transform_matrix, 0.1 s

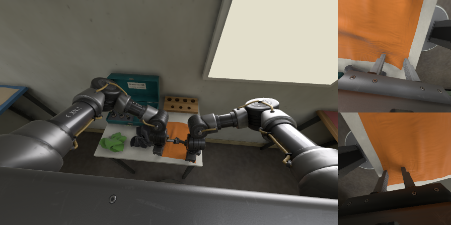R 338 -92 14, 0 0 -100, 99 -14 0, 36. L 356 74 14, 0 0 -100, -99 15 0, 49. Base. Head 5 55. Camera 122 6 741, 57 5 -82, 9 -100 0
right matrix: 0.141 0.990 0.001 0.338 0.990 -0.141 0.003 -0.092 0.003 0.001 -1.000 0.014; gripper: 0.036
left matrix: -0.146 -0.989 0.002 0.356 -0.989 0.146 -0.003 0.074 0.003 -0.002 -1.000 0.014; gripper: 0.049
base: 0.000 0.000 0.000
head: 0.086 0.959

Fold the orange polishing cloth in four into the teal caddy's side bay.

right matrix: 0.141 0.990 0.001 0.336 0.990 -0.141 0.002 -0.091 0.002 0.001 -1.000 0.012
left matrix: -0.145 -0.989 0.001 0.354 -0.989 0.145 -0.003 0.075 0.003 -0.001 -1.000 0.011; gripper: 0.050
head: 0.087 0.959
